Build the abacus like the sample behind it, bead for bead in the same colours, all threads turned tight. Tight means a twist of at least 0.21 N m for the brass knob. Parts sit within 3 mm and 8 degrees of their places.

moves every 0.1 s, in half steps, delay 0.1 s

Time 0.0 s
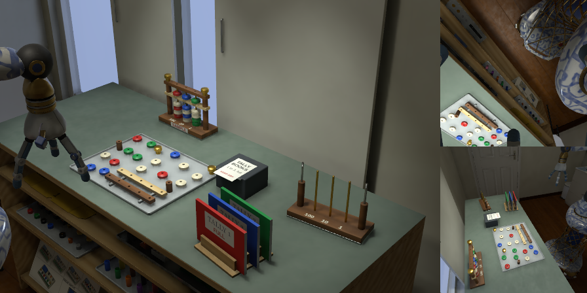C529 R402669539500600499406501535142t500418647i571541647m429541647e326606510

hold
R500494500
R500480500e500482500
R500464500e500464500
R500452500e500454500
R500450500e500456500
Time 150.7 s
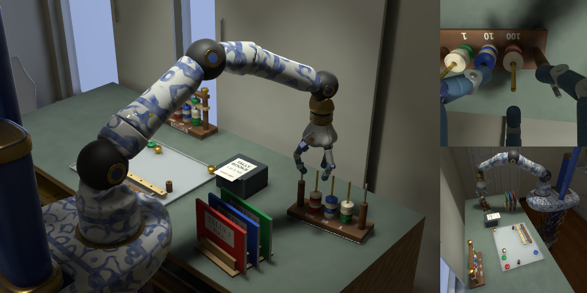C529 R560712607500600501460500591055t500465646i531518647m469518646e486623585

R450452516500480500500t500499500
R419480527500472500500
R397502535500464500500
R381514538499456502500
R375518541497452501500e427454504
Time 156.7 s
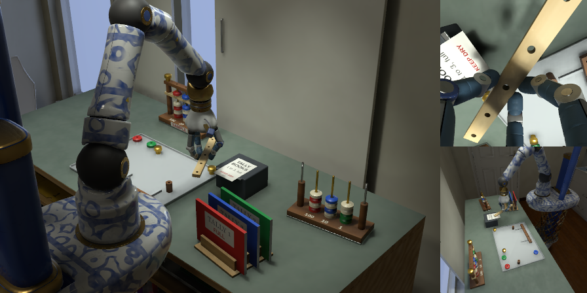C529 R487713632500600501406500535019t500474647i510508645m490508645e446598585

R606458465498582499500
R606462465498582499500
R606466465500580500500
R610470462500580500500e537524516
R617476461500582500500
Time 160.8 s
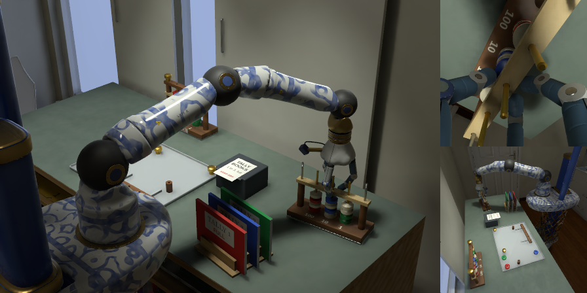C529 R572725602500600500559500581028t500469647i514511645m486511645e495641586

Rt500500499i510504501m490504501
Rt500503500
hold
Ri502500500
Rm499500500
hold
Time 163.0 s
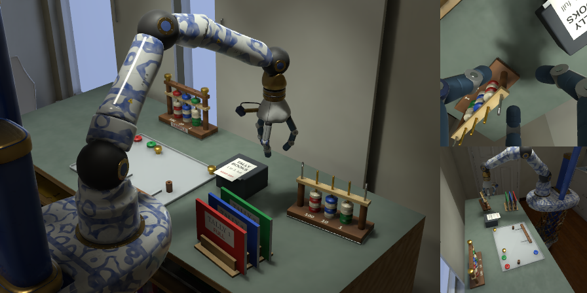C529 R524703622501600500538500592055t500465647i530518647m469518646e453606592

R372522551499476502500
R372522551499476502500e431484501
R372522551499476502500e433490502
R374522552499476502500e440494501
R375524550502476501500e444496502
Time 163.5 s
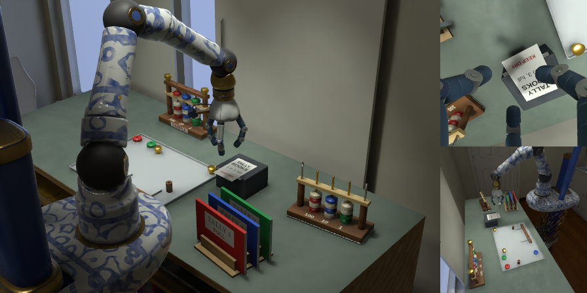C529 R494708634501600499520501598055t500465647i530518647m469518646e438602592

R373524549502476501500e445502504
R373526549499474502500e446508507
R376526551499474502500e449514511
R375528550502476501500e448516512
R376528548502478501500
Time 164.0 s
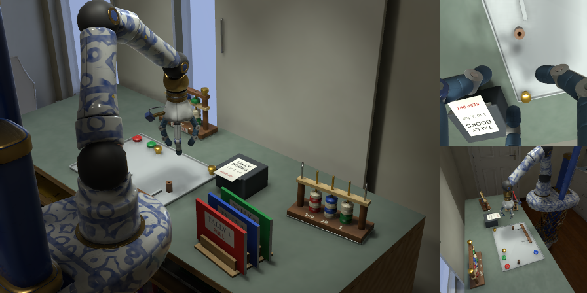C529 R458715649500600499495501600055t500465647i530518647m469518646e421604595

R375530550502478501500
R376530551500478500500
R375532550500478500500
R375532550502478501500e446544520
R375534550501480503500e446550520
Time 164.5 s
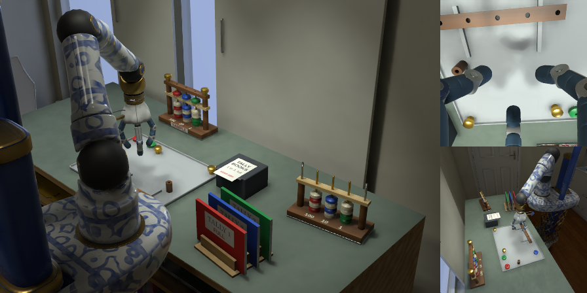C529 R425724662501600499475501597055t500465647i530518647m469518646e407613600

R375534550501484503500e447556521
R379534550502484501500e452560521
R389538544502486501500e456564522
R406542538502490501500
R438546525
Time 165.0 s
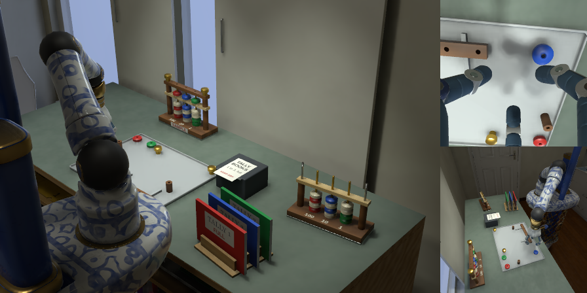C529 R394733675501600499462501592055t500465647i530518647m469518646e394630606

R473542512502498501500
R494526506
R501510503
hold
hold
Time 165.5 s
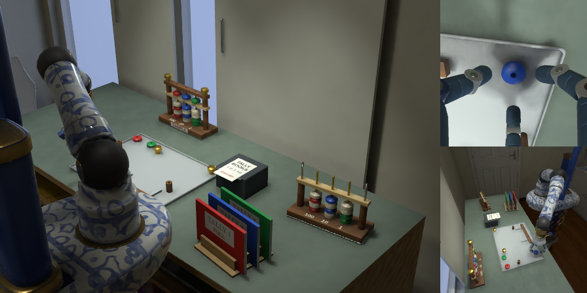C529 R389740677501600500460501592055t500465647i530518647m469518646e393635608

hold
hold
R503518499t500506500i496498500m504498500
R502536501
R502546501t500506500i496498500
R500540500t500506500i496497500m504498500
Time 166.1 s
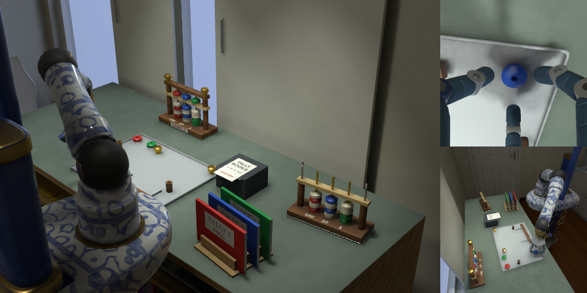C529 R389745678500600500460500592047t500470647i528516647m472516646e393639609

R501524498t500506500i496497500m504498500
R500508500502500501500t500506500i496497500
Rt500506500i496498500m504498500
Rt500506500i496498500m504498500
Rt500506500i496498500m504498500
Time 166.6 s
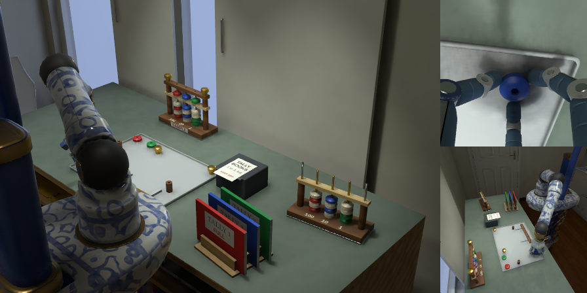C529 R389750678500600500460500592035t500478647i523513647m476514646e393641610

Rt500506500i496498500m504498500
Rt500502499i498499499m502499499
Rt500505497i492496497m507495497
Rt500509495i487493494m513492494
Rt500511495i486492493m514491493
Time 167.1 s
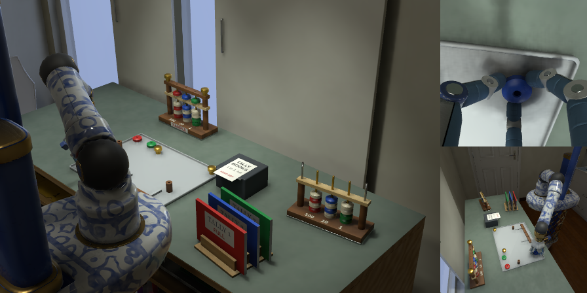C529 R389750678500600500460500592028t500482647i520512647m478513647e393641610

R501496498t500510495
R506478497
R518458492i488494494
R550448479
R584452466e531432481
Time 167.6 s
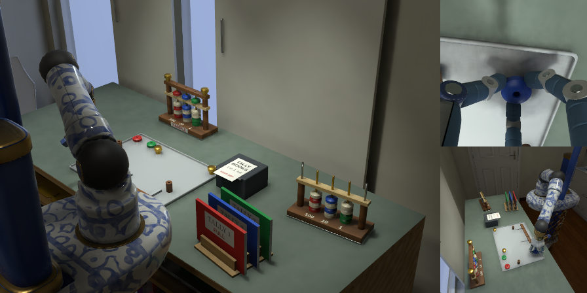C529 R391744676500600501460499592026t500483646i519511646m479512646e395633608

R609454455e543428480
R619456449e553428479
R623458446e559434480
R625460447e560442478
R625460447e560448478
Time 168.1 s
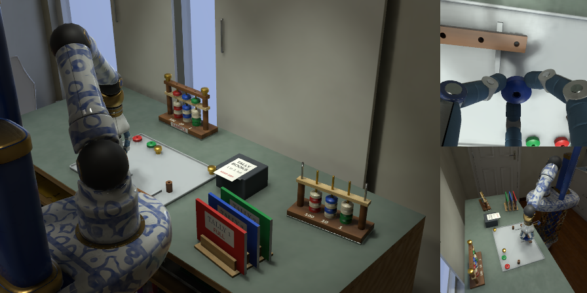C529 R420733664500600501460499592026t500483646i519511646m479512646e409615602

R626460448e563454477
R626462448e563460477
R626462448t500509496m515493493e561464476
R625462447e559470475
R626464446e561474476
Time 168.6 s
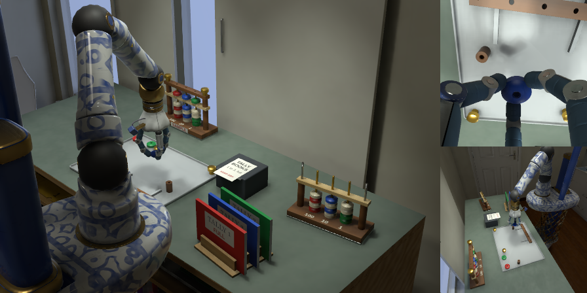C529 R449724652500600501460499592026t500483646i519511646m479512646e422606597

R625466447e558480477
R623466451e556484481
R624468449e558490482
R626468448e557494483
R625468447e556500485
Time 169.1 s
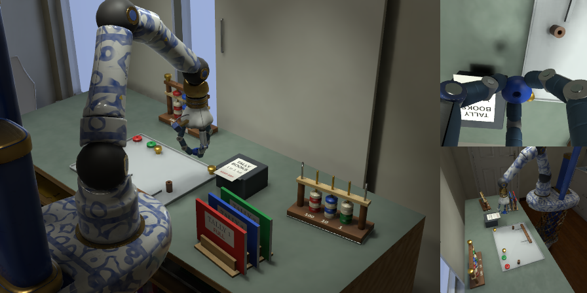C529 R484714636500600500460499592026t500483646i519511646m479513646e441600590

R625470447e557504488
R627470447i487495494e560508490
R626472448e564512492
R626472448e567518491
R626476448m513492494e568526492
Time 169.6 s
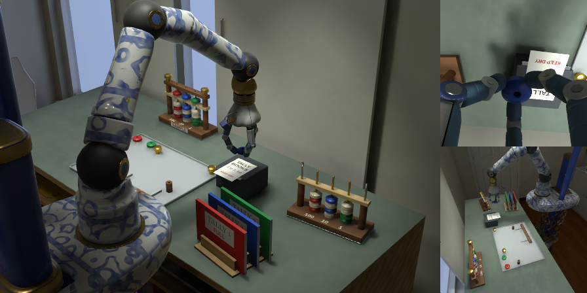C529 R514707624499600500460500592026t500483646i519511646m479513646e454602587

R626480448e573532492
R627484447501500498500e578540490
R627492447
R627498447
R618506451
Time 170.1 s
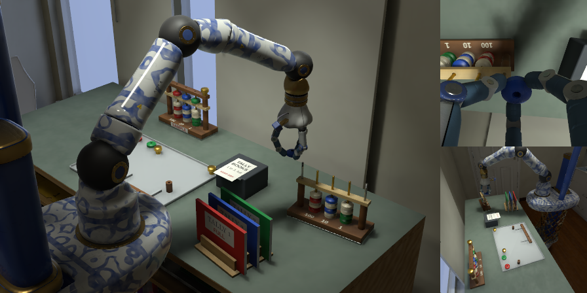C529 R550702608499600500460500592026t500483646i519511646m479512646e479615583

R604514456
R576522469
R546524482
R520516493
R505506498
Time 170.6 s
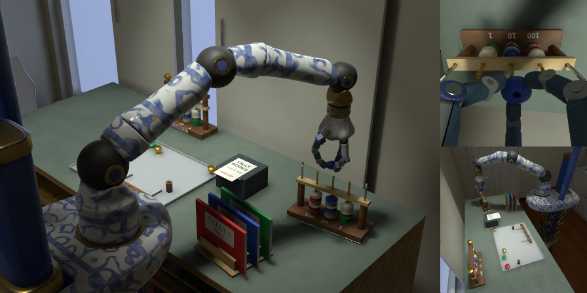C529 R570706599499600500460500592026t500483646i519511646m479512646e493627579

hold
hold
R499514502m515493493
R498526504
R498530504
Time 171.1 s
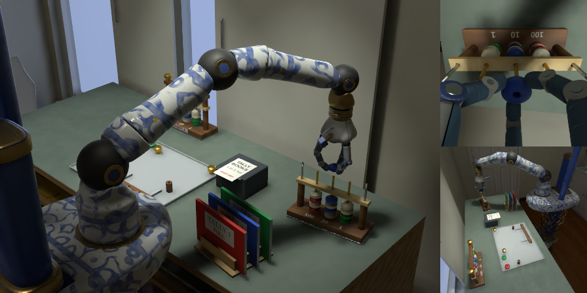C529 R570708599500600500460500592026t500483646i519511646m479512646e493628579

R497528501
R498534499
R500542500
R500544500
R500538500e503518511
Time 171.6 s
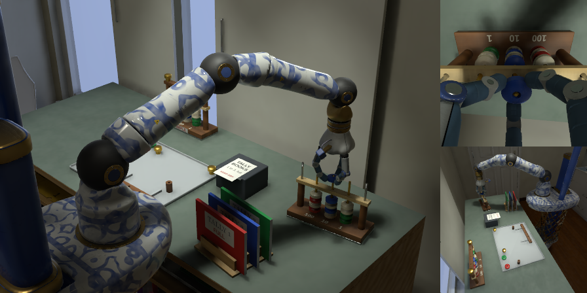C529 R570717599500600500460500592026t500483646i519511646m479512646e494631580

R500522500
hold
hold
Rt499506497i490496496m511494495
R500498500t500502499i497499499m504498499
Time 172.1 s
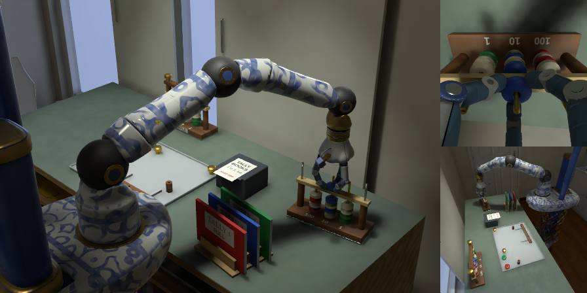C529 R570722600500600500460500592026t500483646i519511646m479512646e495634581

Rt500499500i501500500m499500500
R500496500t500499500i501501500m499501500
Rt500498500i501501500m499501500
R500492500t500498500i502501500m498501500
R500474500t500493500i504503500m496503500
R500452500t500492500i504503500
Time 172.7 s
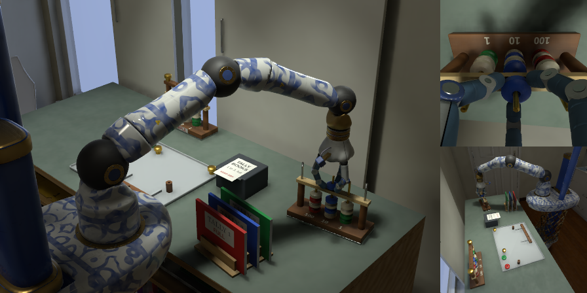C529 R570721600500600500460500592032t500480646i522512646m476514646e494633581

R501430498i502502500m498501500
R496420500i501500500m500499500
R478430511500498500500m502499500
R454450525500496500500
R429474543500496500500
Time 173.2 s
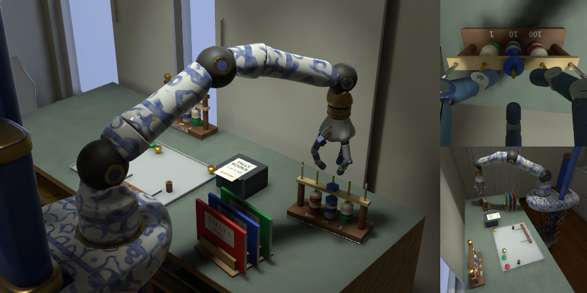C529 R569705600500600500460500592041t500472646i525514646m474515646e491626580

R408490557499496502500
R393502562499494502500e423454533
R387508566499492502500
R385514569499490502500
R386520567499490502500
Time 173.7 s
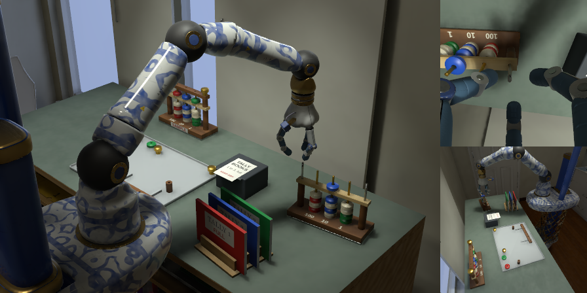C529 R545702615500600501455500589041t500472646i525514646m475515646e473612586

R386526567499490502500
R387528566500490500500e436486525
R389530565500490500500
R388532567499490502500
R388532567499490502500
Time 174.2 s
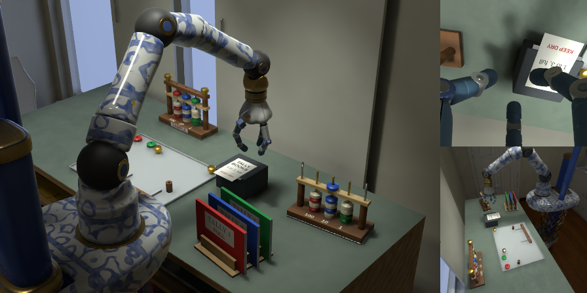C529 R513710634500600500447500585041t500472646i525514646m476515646e454607593

R389532565500490500500
R389534565502490501500
R391536566502490501500e449518531
R392538564499490502500
R389538565500490500500
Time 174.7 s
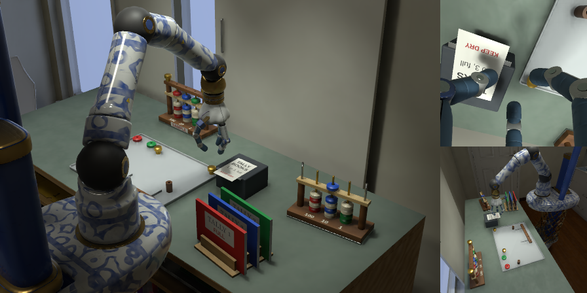C529 R488718650500600500440500580041t500472646i525514646m476515646e443609599

R391538566502492501500
R392538564502492501500
R392540564500492500500e448542533
R393540562500492500500e445548534
R402538558502494501500e452548529
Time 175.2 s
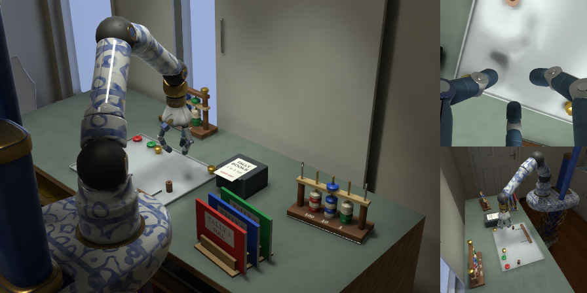C529 R457729669501600499433501575041t500472646i525514646m476515646e427621609

R412534552502496501500
R433526539
R453518527502498501500
R478510515
hold
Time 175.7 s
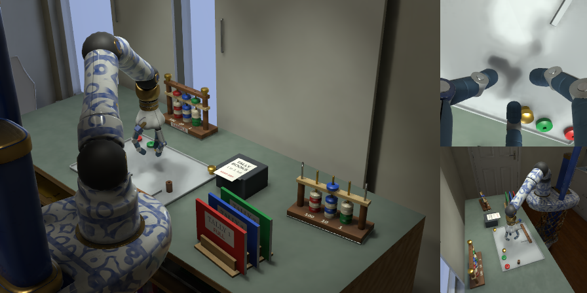C529 R438737679500600500431501573041t500472646i525514646m476515646e420629613

hold
hold
hold
hold
B500505500
B500513500
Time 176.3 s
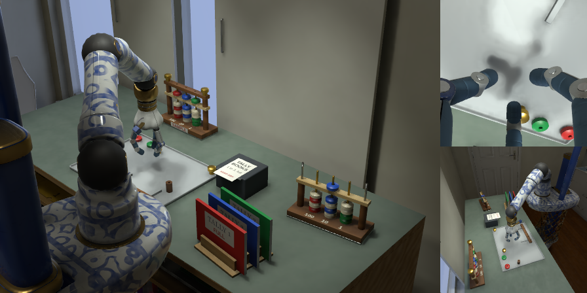C529 R438737680500600500431500573041t500472646i525514646m476515646e421629613

R497500501 B500522500
B500530500
B501537499
B501542499
B501544499
